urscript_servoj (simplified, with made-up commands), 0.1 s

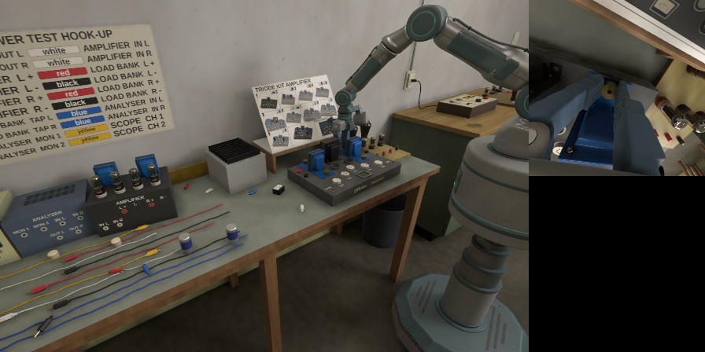R joints -1 53 87 -6 40 -162, 651 -10 56, 0 -7 -100, -21 -97 7, 22. Torso joints 253. Base. Camera 107 1128 589, 61 -63 -49, -74 -67 -7
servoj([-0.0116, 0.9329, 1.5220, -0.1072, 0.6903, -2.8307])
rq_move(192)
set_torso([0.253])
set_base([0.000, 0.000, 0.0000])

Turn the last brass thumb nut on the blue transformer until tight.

servoj([-0.0126, 0.9349, 1.5151, -0.0973, 0.7148, -2.5530])
rq_move(221)
set_base([0.000, 0.000, -0.0001])
